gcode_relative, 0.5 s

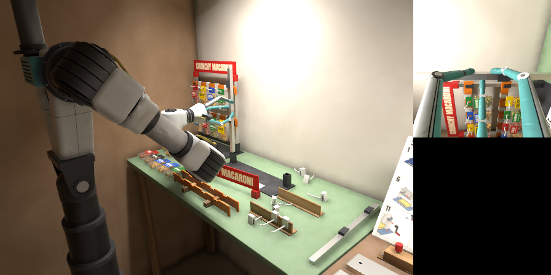R 698 99 270, 100 -5 -2, 0 49 -87, 33, tips 0 -28 199, 25 16 201, -9 6 199. Base. Camera -171 -850 572, 58 75 -32, 78 -63 -6

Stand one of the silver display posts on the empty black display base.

G91 G1 X0.2 Y-0.2 Z-19.7 A0.0 B0.0 C0.0 S17.8
